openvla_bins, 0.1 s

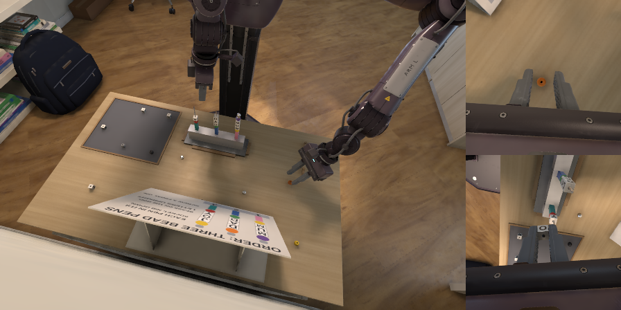R -97 -191 700, -17 51 85, 8 86 -50, 13. L 205 74 747, -52 55 65, -30 -84 46, 28. Base. Camera 786, 5 -50 -86

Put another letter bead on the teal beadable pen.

119 133 127 128 136 141 0 128 128 128 128 128 128 65 128 128 128
